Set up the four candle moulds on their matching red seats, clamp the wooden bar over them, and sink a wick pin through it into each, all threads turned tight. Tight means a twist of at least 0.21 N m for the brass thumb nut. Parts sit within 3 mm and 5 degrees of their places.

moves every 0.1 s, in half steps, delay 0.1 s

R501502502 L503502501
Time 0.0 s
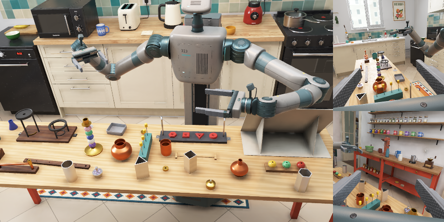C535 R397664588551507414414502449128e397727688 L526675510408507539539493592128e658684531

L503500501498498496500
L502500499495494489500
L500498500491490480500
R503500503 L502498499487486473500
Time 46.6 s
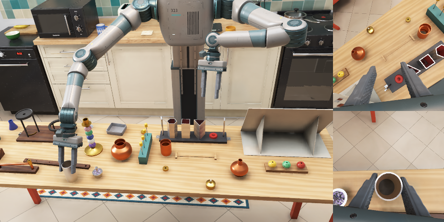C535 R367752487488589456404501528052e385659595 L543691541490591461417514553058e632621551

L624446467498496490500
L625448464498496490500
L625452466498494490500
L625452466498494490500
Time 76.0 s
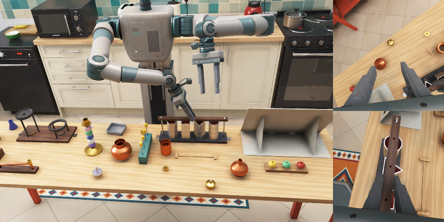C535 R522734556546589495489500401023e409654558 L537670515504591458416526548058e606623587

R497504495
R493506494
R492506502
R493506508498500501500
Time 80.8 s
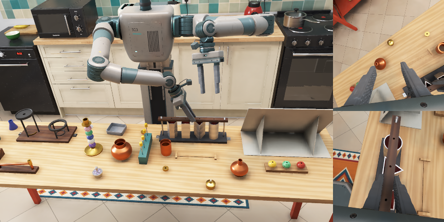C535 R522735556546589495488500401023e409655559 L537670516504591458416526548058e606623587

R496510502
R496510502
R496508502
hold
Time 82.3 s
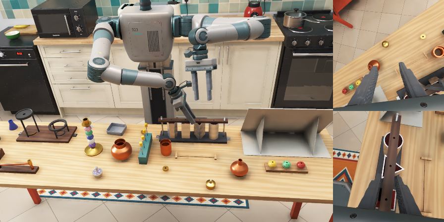C535 R522737556545589495488500401033e409656559 L525680511504593464414522546050e595626574

R475426507502506504500 L403596472515490504500e412524424
R449414513504512509517 L406596473515490504500
R415428522506520513500 L409600474515490504500
R389454527508524516500 L410602471513490505500
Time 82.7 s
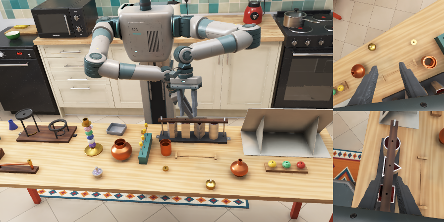C535 R517724557542590494484501401050e404645558 L509697506504596474411515542050e579632561

R371480531508526518500e420446504 L413606474513490505500
R365496532510528517500e413456507 L416608475513490505500
R361508534510528517500e413462512 L424614478515490504500
R361516534511528519500e414474514 L432618481513490505500
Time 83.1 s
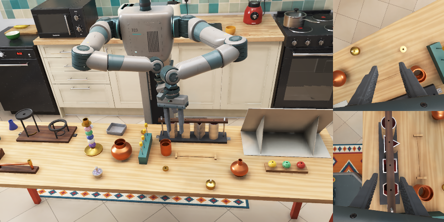C535 R495720561532594492468503405050e389638559 L494716501503599483408509538050e564642552

R362526535509528520500e419484516 L446626488513490505500
R366532534509528520500e420490517 L458628491513490505500
R370548534509528520500e427506518 L471630496512490503500
R378562532511528519500e431516519 L479626499512490503500
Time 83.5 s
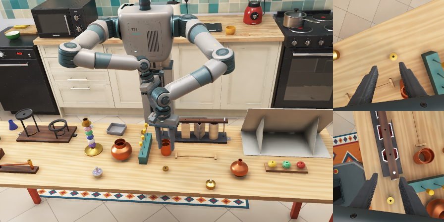C535 R471724567521598493452504412050e375637562 L484738498501600493406503533050e551655549

R396584528511528519500 L489604501510492502500
R418602523511526519500 L495578503508494503500
R443616515508526518500 L499544503
R464616512508524516500e517568499
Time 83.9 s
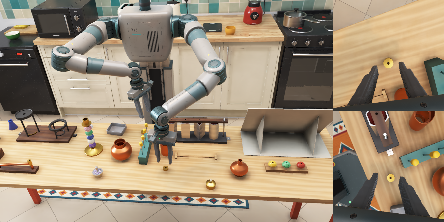C535 R455736571510599496439503421050e369643563 L482754498500600500404501528050e547664549

R480598509505520515500
R489574505503514512500
R495544503501508506500
R499520503501504502500
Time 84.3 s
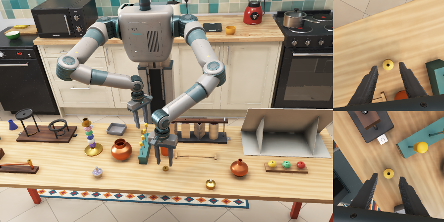C535 R450754572501600500429500429050e373655563 L482757498500600500404500528050e546665549

R499506503
hold
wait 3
R501500502
hold
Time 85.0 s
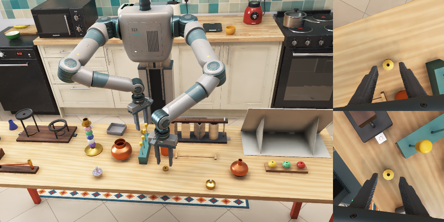C535 R450756572500600500428500431050e373657563 L482757498500600500404500528050e546665549

R501502502
R501502502 L501500502
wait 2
L501516502
L501532502
L501544502
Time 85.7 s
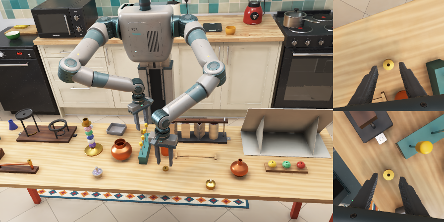C535 R450756572500600500428500431050e374657563 L483758498500600500404500528050e546666549

L501542502
L501536502
L501528502
L500516500
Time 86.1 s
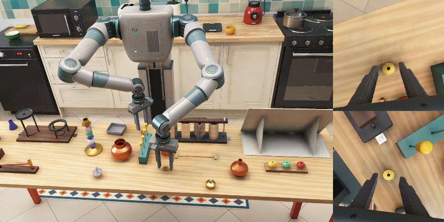C535 R450756572500600500428500431050e374657563 L483765498500600500404500528050e544670550

hold
L499502503
hold
L499500503500500500460
L499500503500500500460
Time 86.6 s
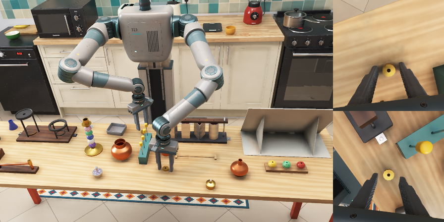C535 R450756572500600500428500430050e374657563 L483766498500600500404500528050e544671550

L499500503500500500460
L499502503499500498490
L501502502500500500490
L501502502500500500490
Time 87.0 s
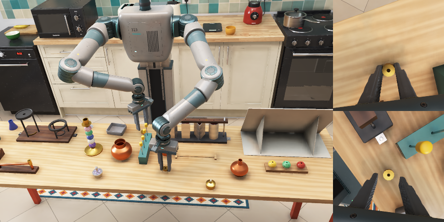C535 R450756572500600500428500431050e374657563 L483766498500600500404500528028e544671550

hold
hold
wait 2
R500518500 L502480504
R502534499 L508456507
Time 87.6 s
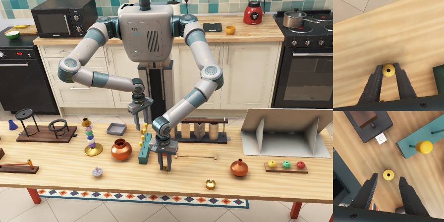C535 R450757572500600500428500431050e374657563 L483766498500600500404500528028e544670550

R503544501 L530434521498498501500
R501542502 L555424538500496500500
R501536502 L575426553500494500500
R501528502 L585428560502492499500
